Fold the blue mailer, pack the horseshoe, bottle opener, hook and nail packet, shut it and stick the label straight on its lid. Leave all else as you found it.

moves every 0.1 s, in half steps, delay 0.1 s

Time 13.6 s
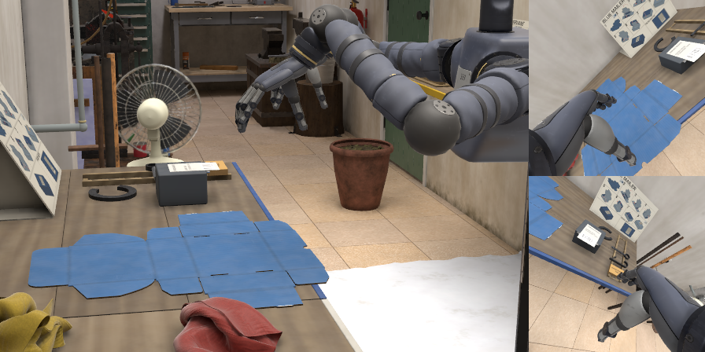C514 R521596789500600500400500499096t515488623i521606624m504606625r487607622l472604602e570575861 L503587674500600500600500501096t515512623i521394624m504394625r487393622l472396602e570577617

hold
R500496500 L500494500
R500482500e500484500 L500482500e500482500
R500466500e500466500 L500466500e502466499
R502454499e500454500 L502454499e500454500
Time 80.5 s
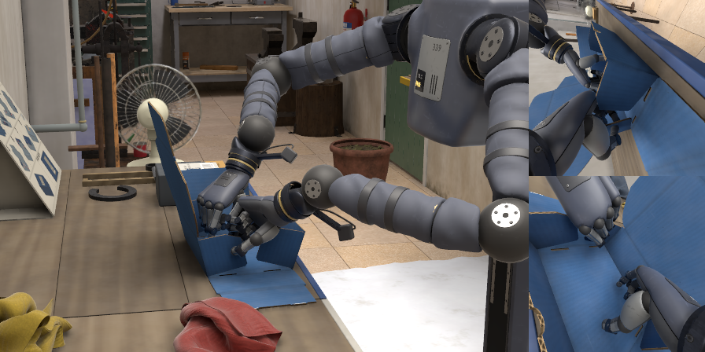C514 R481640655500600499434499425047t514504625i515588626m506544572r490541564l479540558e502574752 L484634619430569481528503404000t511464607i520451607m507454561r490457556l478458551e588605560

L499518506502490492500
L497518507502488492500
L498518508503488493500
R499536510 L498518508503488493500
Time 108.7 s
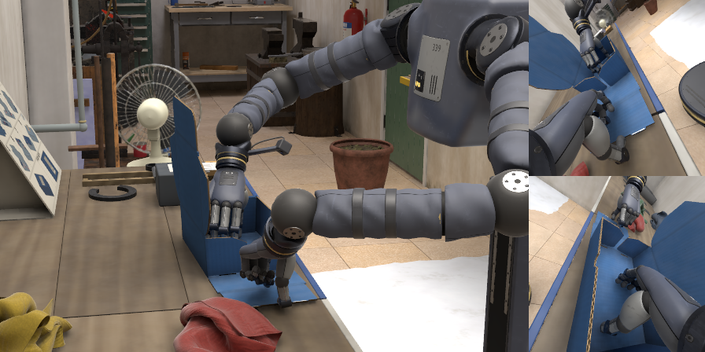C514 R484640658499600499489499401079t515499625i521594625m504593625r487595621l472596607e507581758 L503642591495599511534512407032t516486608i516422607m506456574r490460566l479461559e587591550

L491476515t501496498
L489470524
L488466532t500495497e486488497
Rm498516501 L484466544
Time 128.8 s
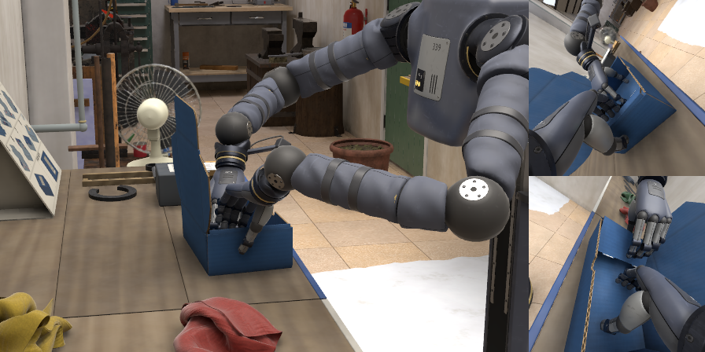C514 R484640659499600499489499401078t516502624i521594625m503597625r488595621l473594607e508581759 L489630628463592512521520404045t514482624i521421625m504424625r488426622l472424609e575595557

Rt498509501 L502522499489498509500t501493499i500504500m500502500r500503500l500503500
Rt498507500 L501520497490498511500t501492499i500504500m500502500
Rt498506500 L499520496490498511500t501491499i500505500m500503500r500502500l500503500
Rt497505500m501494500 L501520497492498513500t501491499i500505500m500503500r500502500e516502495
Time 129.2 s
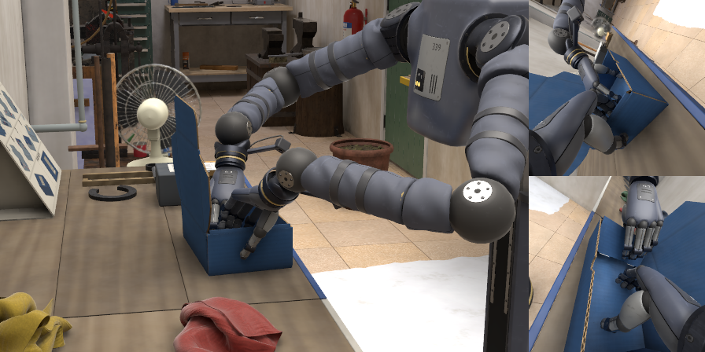C514 R484640659499600499489499401073t516504625i521594625m504591625r488595621l473594607e508581759 L489633627455589502522513403037t515478623i521425625m504427625r488429622l472427609e577596557

Rm501495500 L499520496496500512500t501491499i500506500m500504500r500502500l500503500
Rt497504500 L498518494502504513500t501490498i500507499m500504499r500503500l500503500
Rt497503501m501496501 L497518492504506514500t502490498i500507499m500504499r500503500l500503500
Rt497502501m501497501 L496520491504506514500t502489498i500509499m500504500r500503500l500503500
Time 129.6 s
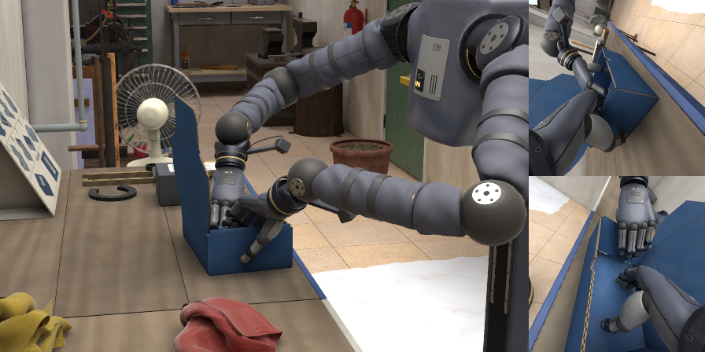C514 R484640659500600500489500401074t516504625i521594625m504590625r488595621l473594607e507581759 L490636626446584500520513403027t515472623i521429625m504431624r488432622l472430609e581596555

Rt496501501m501498501 L496524491504504509500m500504500
Rt496500500 L496526493t502489497i500510498m500505499r500502500l500502500
Rt496499500m501499501 L494530494500500500500t502488497i500511497m500506498r500503500l500503500
Rt496498499m501500501 L495536496t503488497
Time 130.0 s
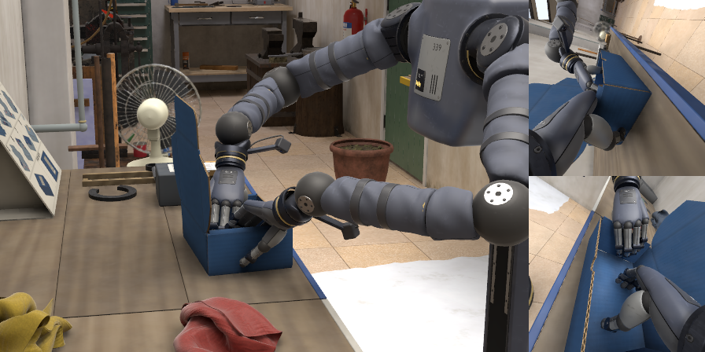C514 R484640659499600500489500401073t516504625i521594625m504591625r488595621l473594607e507581759 L490637625440580504516517403020t515468622i521432625m504434625r488435622l472433609e584596554

Rt496497499m501500501 L495538496t502486496
Rt496495499m501501501 L495542496t502491498i500504499m500502500
R498536508t497494499 Lt502496499i500501500m500500501
Rt497493499m501502501 Lt502499500i500499501m500499501
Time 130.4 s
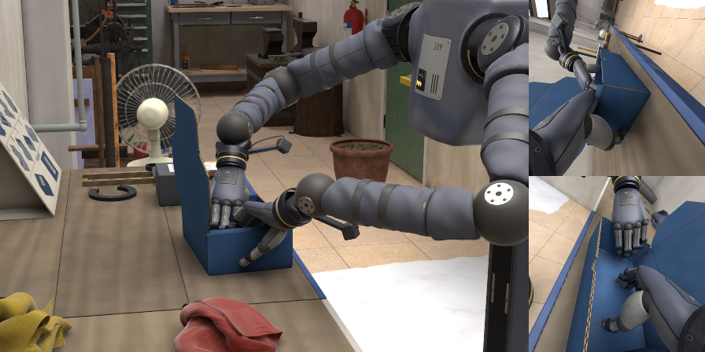C514 R485640660499600500488499401073t515505625i521594625m504591625r488595621l473594607e507581759 L490638625440580503518517403016t513467622i521436624m504437623r488437622l472436609e584596554

Rt497492499 L494540494t502500501i500498501m500499501
Rm501503501 Lt502501501i500498501m500499501
Rt498491499 Lt502501500m500499500
Rt498490499 Lt501501500i500499500m500499500
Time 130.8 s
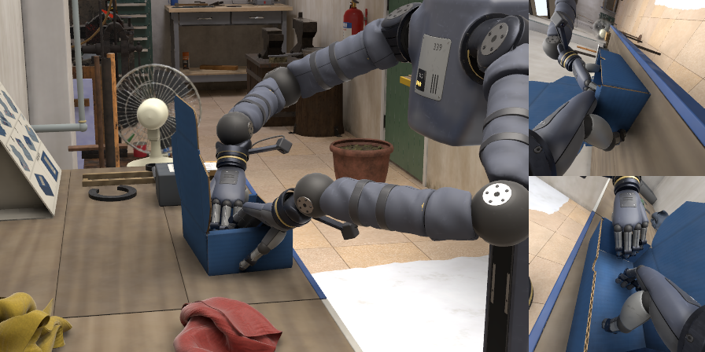C514 R485640660499600499489499401074t514504624i521594625m504593625r488595621l473594607e508581759 L490638626442581503518517403021t514471624i521434625m504436625r488437622l472436609e584597555

Rt498489499m500502501 Lt501501500i500499500
Rt498488499 Lt501499500i500501500m500501500r500502500l501502500
Rt498487498 L496532491t501494500i500503500m500503500
L496524491t502477493i500512497m500507498
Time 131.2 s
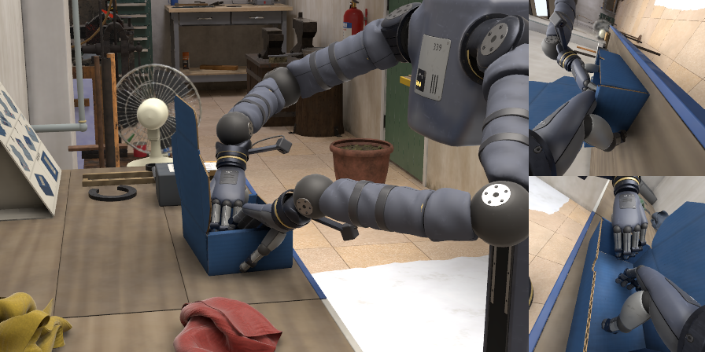C514 R485640659499600499489499401075t514504625i521594625m505594625r488595621l473594607e507581759 L490639626442581504518517403024t515473624i521433625m504435625r488437622l472436609e584597555

Rt499489498 L497516488t504466486i500518494m501510496
L497506488
Rt500497500 L498496489t504466485i499513496m500507498r500503500l500502500
Rt501500500m499499502 L499494491t504466484i499512495l500503500
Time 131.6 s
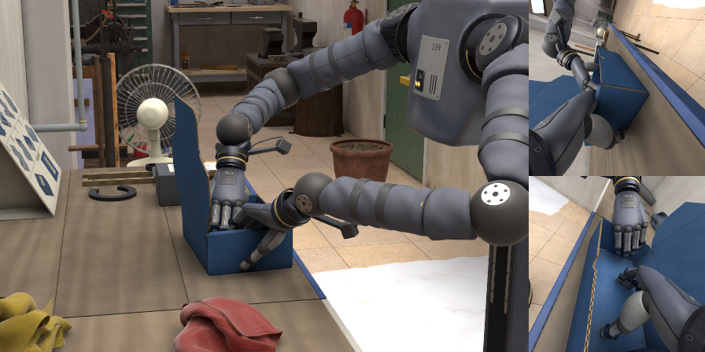C514 R484640660499600498489498401088t513492623i521594625m505596624r488595621l473594607e508582759 L490639625442582501519515403010t516467623i521442623m504442623r488439622l473438609e584597554

Rt501503500m498499502 L497496492t503466484i499513495m500507498r500504500l500504500
Rt502505501m498499503 L496498498t503469484i499516493m501511496r500507497l500504500
Rt502508501 Lt503468483i499518493l500503499
Rt502509502m497498503 L498498497509504506500t503466482i499519492m501512495r501507497l501504499
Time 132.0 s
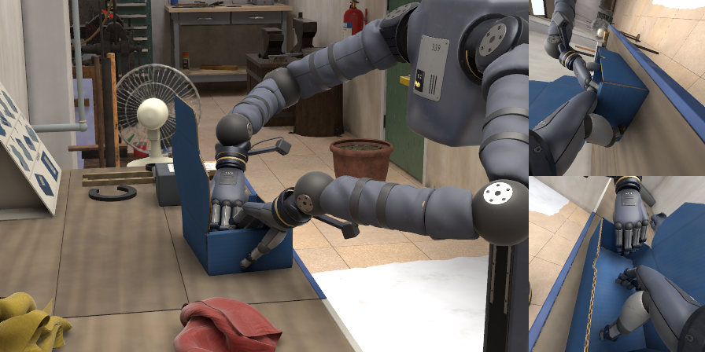C514 R484640660499600497490497401089t513490623i521594625m505596625r488595621l473594607e508582760 L490638624442581502518515403004t517462623i521443623m504443624r487442622l472440610e584596554

Rt503510501 L497498495514502507500t503464480m500512495r501505498
Rt503511501m497497502 L497500495517502508500t503463479l501503499
Rt503512502m497496502 L498500494517502508500t503462478i499518491m500512494
Rt503512501 L496500493514500507500t503461477i499519491r501506498
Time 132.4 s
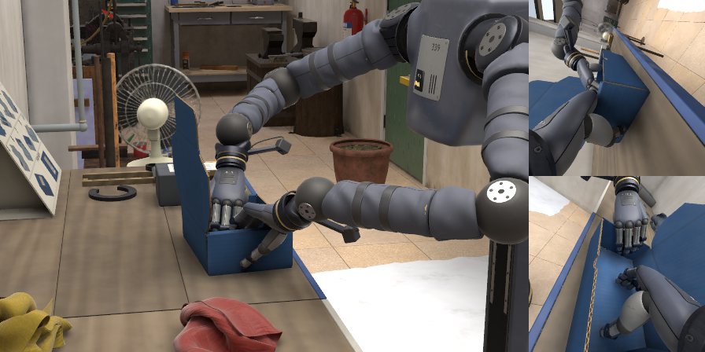C514 R484640660499600497490497401086t514494623i521594625m505596625r488595621l473594607e508581760 L490638624440580508516522404004t516463623i521445624m504444625r487442622l472440610e586595553

L496500493512500507500t504460476i500519490
Rt503512501m497495501 L496500493510500508500
Rt503511501m497494501 Lt505458474i502520490m501513493r501507497
Rt502510501m498493501
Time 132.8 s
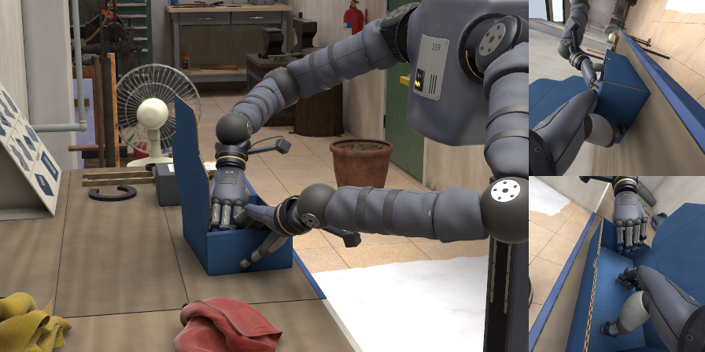C514 R484640660499600498490498401082t515498624i521594625m503597626r488595621l473594607e508581760 L490638624439579511517527405004t516463623i521445623m504444625r488442622l473438610e587595552

Lt505457473m501514492
Rt500510501m500493501 L496500498506504506500t504458475i499518491m502513493
L496502498503504505500t503464480i499515493m502511494r500506497l501505499
Rt499510502m501493502 L496504501498504504500t501471486i500511495m502509495r500505498
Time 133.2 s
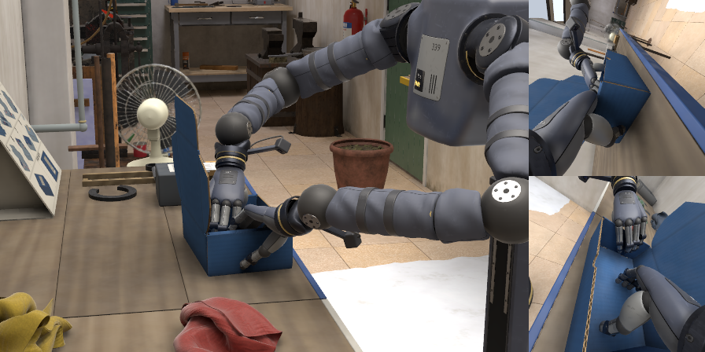C514 R484640660499600499490498401081t517499624i521594625m502596625r488595621l473594607e508581759 L490638623439578511517527405004t515463623i520445623m502444625r488442622l472438610e587595552

L495506503494504502500t500478491i502508497m501507496r500504498
Rt498510502m502493502 L495510503490502499500t498484494i500505498m501505497l501504499
L495514503490500499500t497488496i500503499r500503499
L494518502491500501500t497490497r500502499l501502499
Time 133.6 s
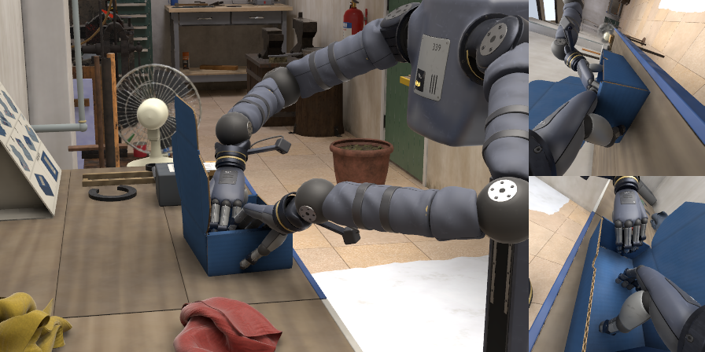C514 R484640660499600499489499401081t517498625i521594625m502594625r488595621l473594607e508581759 L490638623440580507516521404005t516463623i521444624m504443625r487442622l473439610e585595553

Rt497511500m502494501 L496524501t497491497i500503499m500505498
L496530501t497492497i500502499m500504498
Rt496511500m503493501 L496538501t501491498i500501500m500502500l499500500
L494542499t501492498
